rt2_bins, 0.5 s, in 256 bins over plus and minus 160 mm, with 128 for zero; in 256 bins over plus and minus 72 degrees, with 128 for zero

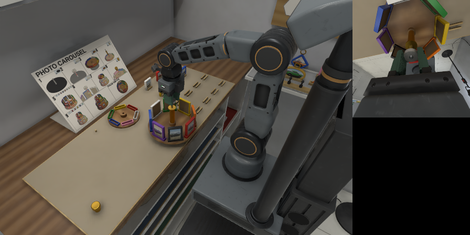R 391 -10 186, 0 0 -100, -10 -99 0, 29. Base. Camera -9 590 770, 39 -61 -69, -85 -53 -1

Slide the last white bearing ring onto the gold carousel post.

0 128 128 118 128 128 128 204 128 128 128
